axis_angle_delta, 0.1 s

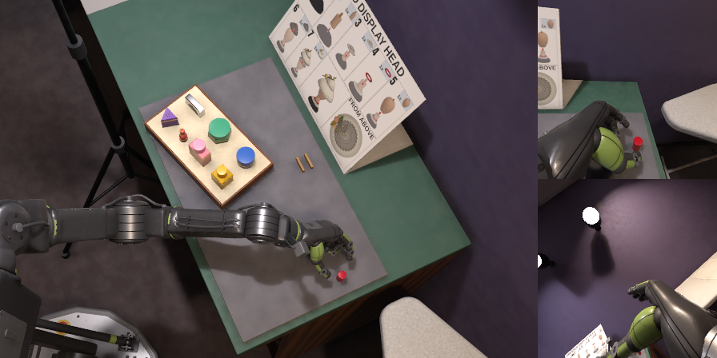R 403 -118 411, 19 98 -3, 95 -18 28, 96, tips 15 -12 123, 21 106 124, 4 106 125, -13 107 122, -28 104 102. L 664 313 67, 46 -45 -77, -71 -71 0, 29, tips 15 -16 125, 15 -78 126, 6 -43 74, -10 -40 66, -21 -39 60. Base. Camera 511 -65 1486, -1 36 -93, 99 12 3

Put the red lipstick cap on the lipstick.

right position: 0.0 0.0 0.0; rotation: 0.29 -0.96 0.00 0.1
left position: -0.1 0.0 0.1; gripper: 3.0; thumb: 0.0 0.0 0.0; index: 0.0 -0.1 0.0; middle: 0.0 0.0 0.0; ring: 0.0 0.0 -0.1; little: 0.0 0.0 0.0
base: 0.0 0.0 0.0
